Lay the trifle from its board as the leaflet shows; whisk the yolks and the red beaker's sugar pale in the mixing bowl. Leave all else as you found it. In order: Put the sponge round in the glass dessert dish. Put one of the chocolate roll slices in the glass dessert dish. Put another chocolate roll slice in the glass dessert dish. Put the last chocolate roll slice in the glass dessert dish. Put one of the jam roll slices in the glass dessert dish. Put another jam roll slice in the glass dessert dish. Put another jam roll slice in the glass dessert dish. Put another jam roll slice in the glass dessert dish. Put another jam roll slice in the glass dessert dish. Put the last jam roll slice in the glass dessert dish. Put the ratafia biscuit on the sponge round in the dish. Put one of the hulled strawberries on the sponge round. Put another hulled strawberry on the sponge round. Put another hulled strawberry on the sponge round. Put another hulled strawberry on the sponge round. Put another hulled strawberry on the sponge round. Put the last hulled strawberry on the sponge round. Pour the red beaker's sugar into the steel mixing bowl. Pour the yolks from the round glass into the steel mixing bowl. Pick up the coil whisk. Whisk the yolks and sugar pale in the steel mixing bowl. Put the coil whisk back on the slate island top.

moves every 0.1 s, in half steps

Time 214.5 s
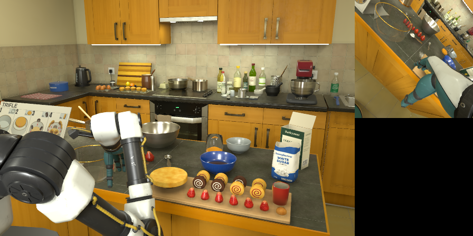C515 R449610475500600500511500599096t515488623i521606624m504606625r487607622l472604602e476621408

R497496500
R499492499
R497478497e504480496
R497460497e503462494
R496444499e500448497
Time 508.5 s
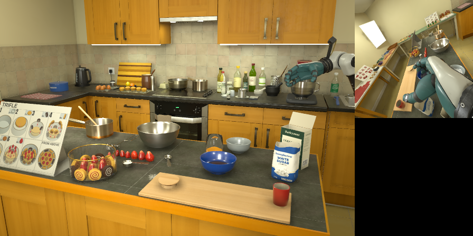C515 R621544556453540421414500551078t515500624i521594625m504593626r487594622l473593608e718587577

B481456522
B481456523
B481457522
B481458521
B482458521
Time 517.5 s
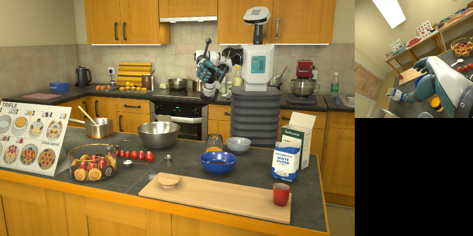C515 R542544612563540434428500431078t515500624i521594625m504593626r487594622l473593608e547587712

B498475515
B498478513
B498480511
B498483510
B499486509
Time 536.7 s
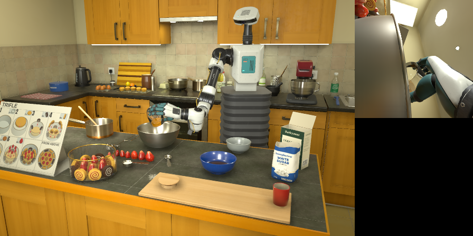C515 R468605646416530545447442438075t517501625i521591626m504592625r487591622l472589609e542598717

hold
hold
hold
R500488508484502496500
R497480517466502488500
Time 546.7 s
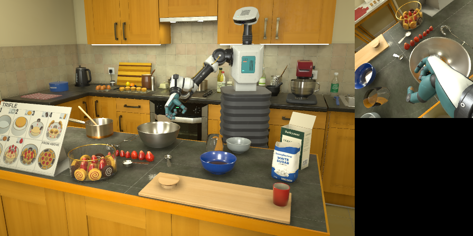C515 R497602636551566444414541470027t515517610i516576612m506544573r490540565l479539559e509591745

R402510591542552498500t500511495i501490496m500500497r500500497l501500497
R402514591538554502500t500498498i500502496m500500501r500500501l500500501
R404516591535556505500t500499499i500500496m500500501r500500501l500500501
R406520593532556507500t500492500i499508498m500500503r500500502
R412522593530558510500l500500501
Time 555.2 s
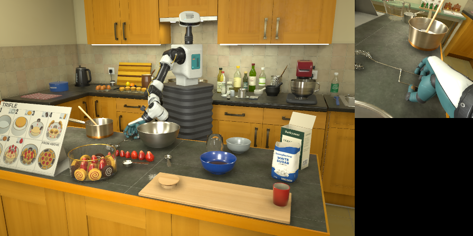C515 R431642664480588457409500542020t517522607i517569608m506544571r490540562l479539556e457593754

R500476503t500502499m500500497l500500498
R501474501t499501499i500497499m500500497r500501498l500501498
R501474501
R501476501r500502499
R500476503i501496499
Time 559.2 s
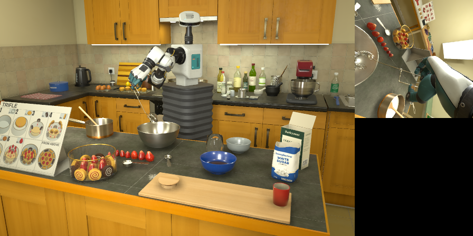C515 R441568646451586515471500404020t517522607i517569608m506545563r490543556l478542551e465566731

hold
hold
hold
hold
hold
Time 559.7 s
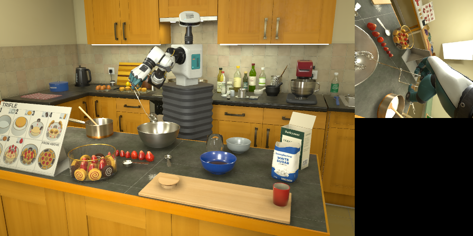C515 R441568646451586515471500404020t517522607i517569609m506545563r490543556l478542551e465566731

R499496504
hold
hold
hold
R501534504
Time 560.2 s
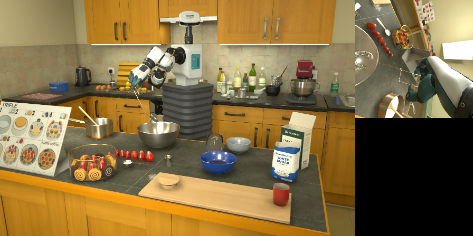C515 R441569646451586515471500404020t517522607i517569609m506545563r490543556l478542551e465566731

R501576504
R500606506
R499606504
R499594504
R501572504
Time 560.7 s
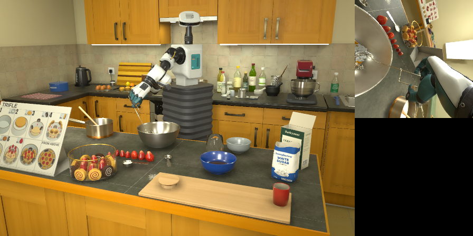C515 R441594647451586515471500404020t517522607i517569609m506545563r490543556l478542551e460576738

R501552504
R503540503
R503530503t499505498i501493497
R501522504t499503498i501494497
R500510503
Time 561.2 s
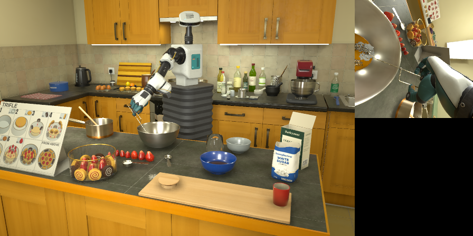C515 R441603647451586515471500404020t517522607i517569608m506545563r490543556l478542551e460579740

R500500503
hold
hold
hold
R505496537517508494500
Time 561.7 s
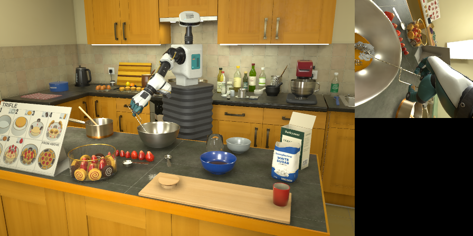C515 R441604647451586516471501404020t517522607i517569608m506545563r490543556l478542551e460580740

R502496559530514493500
R470488512504504510500t500504498i501493498
R450484449469488525500t500505497i501492497
R508502428460478505500t500504498i501493498
R580520453478478477500t500505498i501492497
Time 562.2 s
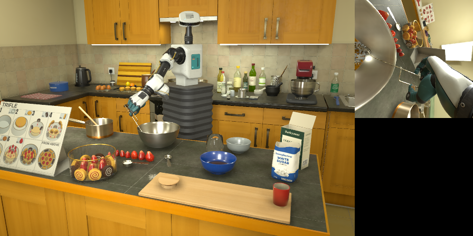C515 R440604642448585506476493403020t517522607i517570608m506545563r490543556l478542551e459579741

R566512522513500476500t500506497i501491496
R503492589545524492500t500508497i502490496
R446476565528522512500t500509496i502488495
R421474482484500530500t500510496
R475492435463482517500t500509496
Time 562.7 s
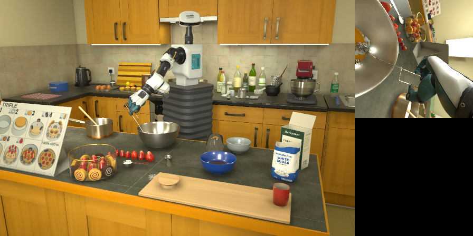C515 R435602647446583515470498405020t517522607i517569608m506545563r490543556l478542551e458579740

R566518438470474484500i502489495
R581516499503490475500t500510496i502488495
R525496574538518488500
R461480580537526506500
R425476509497508525500
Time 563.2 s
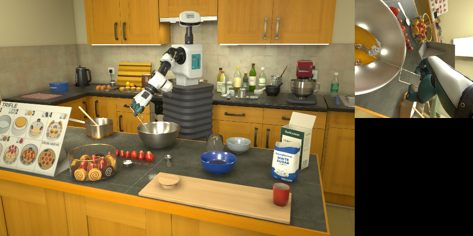C515 R441603652452585524467508406020t517522607i517570608m506545563r490543556l478542551e460579740

R451486447467486521500
R540510435468476493500t500509497i502489496
R584518479493484476500t500510496i502488495
R546504550527510482500t500508497i502489496
R478484589542526500500t500509496i502489495
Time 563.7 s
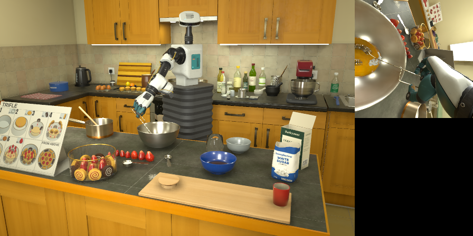C515 R445605648455587518471505404020t517522607i517569608m506545563r490543556l478542551e461580740

R432476533511514520500t500510496i502488495
R432480460473492527500
R509502432465478504500t501508497i502490496
R581518457482480479500t501509496i502489495
R565510529517502478500t501510496i502488495
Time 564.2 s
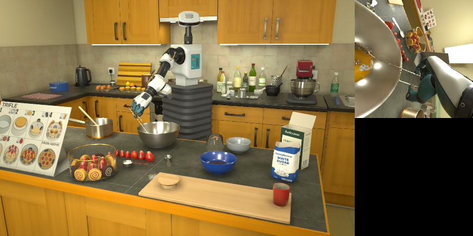C515 R446605642453588506477495403020t517522607i517569608m506545563r490543556l478542551e461580741

R498490592544526493500
R442476557523520514500
R422476475481498530500
R482496433465480512500t500509496i502489495
R570518443473474481500
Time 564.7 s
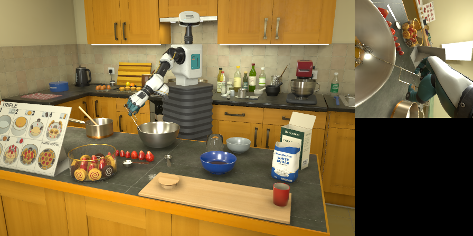C515 R439604643448585507475493403020t518522607i517569608m506545563r490543556l478542551e459579741

R576514506506494475500t500510496i502488495
R515494581541522490500
R456478577535526510500
R422474501493506527500
R457488442466486520500
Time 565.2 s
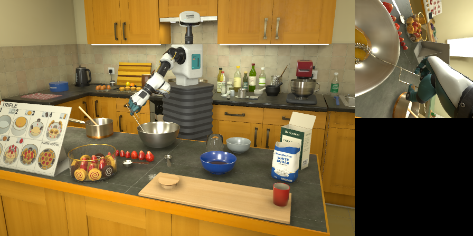C515 R436602648446583517469499405020t517522607i517569608m506545563r490543556l478542551e459579740

R549514435468474490500t500509496i502489495
R584518485495486474500t500510496i502488495
R539500560531512483500
R472482589544526502500
R430476526507512521500
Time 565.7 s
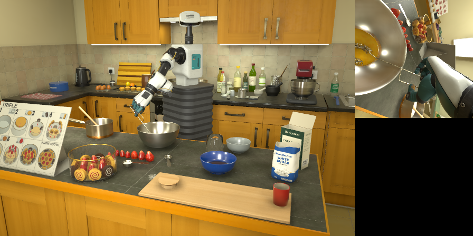C515 R442604652453585525468510406020t517522607i517569608m506545563r490543556l478542551e460579740

R438482454470490527500
R519504431465478501500t500508497i502489496
R582520464485482476500t500510496i502488495
R559508537521504479500
R491488593547526496500
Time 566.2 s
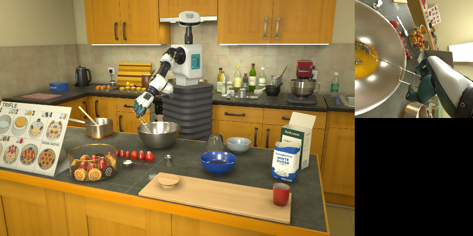C515 R446605647454588516473503404020t517522607i517569608m506545563r490543556l478542551e461581741

R437474550521518516500
R424476471477496528500
R489498432462480510500t500508497i502489496
R575520445475476480500t500509496i502489495
R573512515510498476500t500510496i502488495
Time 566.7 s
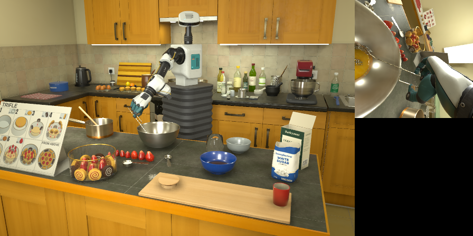C515 R445606641453588505478493403020t517522607i517570608m506545563r490543556l478542551e460580741

R511492585544524490500
R450476572531524512500
R419474492488502528500
R465490439464482518500
R557516435470474487500t500509496i502489495
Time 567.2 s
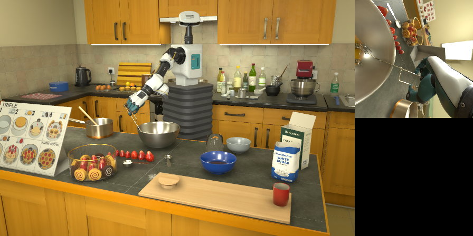C515 R437603643446584508474493404020t517522607i517570608m506545563r490543556l478542551e458579741

R582518492500490475500t500510496i502488495
R532500567535516485500
R465480585538526505500
R426474516500510523500
R445484450467488524500
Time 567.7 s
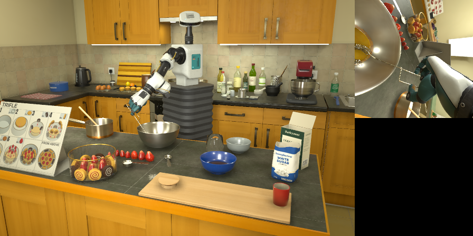C515 R437602648448583518469501405020t517522607i517570608m506545563r490543556l478542551e458579741

R530508434466476497500t500509496i502489495
R584518471489482477500t500510496i502488495
R551504546526508480500
R487486592545526498500
R435476542515516519500
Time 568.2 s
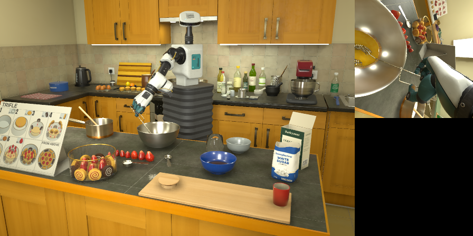C515 R443604652454585524468510406020t516522607i517570608m506545563r490543556l478542551e460579740

R428480464474494528500
R501500432465480507500t501508497i502490496
R578520451479478479500t501509496i502489495
R569510522514500477500t501510496i502488495
R501490589545524492500
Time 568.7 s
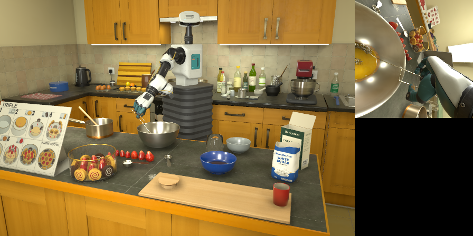C515 R446606643454588509476498403020t517522607i517569608m506545563r490543556l478542551e462581740

R446476565527522513500
R420476484484500530500
R474494436465482515500t500509496
R564516440470474484500i502489495
R581514499503492475500t500510496i502488495
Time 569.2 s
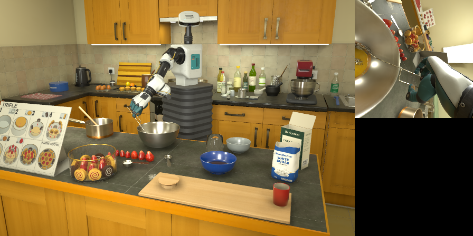C515 R444605641452588504478493403020t517522607i517569608m506545563r490543556l478542551e460580741

R522496574538520488500
R460480579537526506500
R424476508497506525500
R451486447466486522500
R539510434466476494500t500509496i502489495
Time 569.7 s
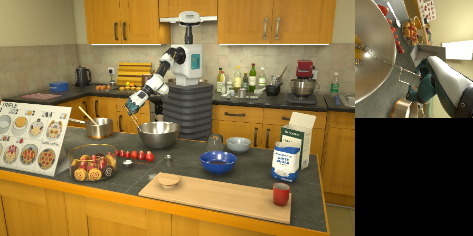C515 R437603644446584509474493404020t517522607i517570608m506545563r490543556l478542551e458579741

R579516467486482477500t500510496i502488495
R534500517509502489500t500508497i502489496
R478484544518514504500t500509496i502489495
R470484535514512506500t500510496i502488495
Rt500508497i502489496
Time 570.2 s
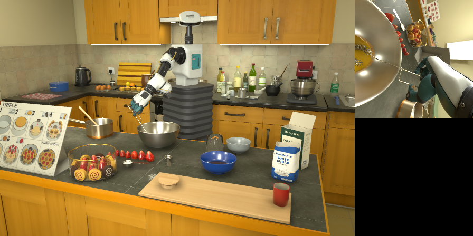C515 R441603647451586514472500404020t517522607i517569608m506545563r490543556l478542551e459580741

Rt499505498i501493497m500500499
Rt499503498i501494498
hold
hold
hold
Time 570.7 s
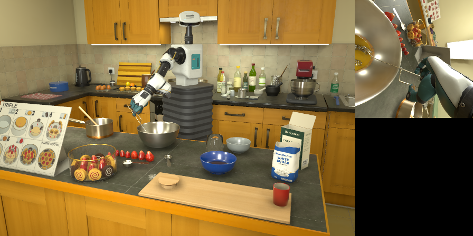C515 R441603647451586515472500404020t517522607i517570609m506545562r490543556l478542551e460579740

R501496501
hold
hold
hold
hold
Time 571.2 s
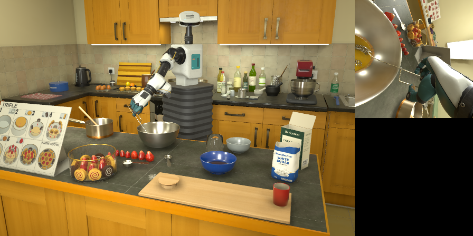C515 R441604646451586515472500404020t517522607i517570609m506545562r490543556l478542551e460579740

hold
hold
hold
hold
R505496537518510496500
